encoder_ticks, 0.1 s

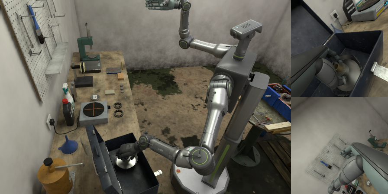R joints 81 21 100 44 -80 102, 705 -6 827, 20 98 -5, 98 -20 2, 114, tips 18 -13 147, 25 124 148, 5 125 149, -15 125 145, -33 123 122. L joints -24 70 107 31 -44 57, 418 694 59, 5 3 -100, -87 -48 -6, 44, tips 19 -23 148, 29 -86 149, 8 -85 149, -12 -51 67, -26 -50 60. Torso joints 897. Camera -31 1230 1125, 41 -66 -62, -83 -56 5
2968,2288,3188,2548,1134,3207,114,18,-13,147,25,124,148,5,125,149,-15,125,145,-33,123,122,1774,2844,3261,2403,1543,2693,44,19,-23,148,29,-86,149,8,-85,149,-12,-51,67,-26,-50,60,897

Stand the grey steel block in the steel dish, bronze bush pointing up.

2967,2288,3189,2548,1134,3208,114,18,-13,147,25,124,148,5,125,149,-15,125,145,-33,123,122,1783,2812,3246,2391,1544,2669,29,20,-48,142,27,-72,146,7,-74,146,-12,-51,67,-26,-49,61,897
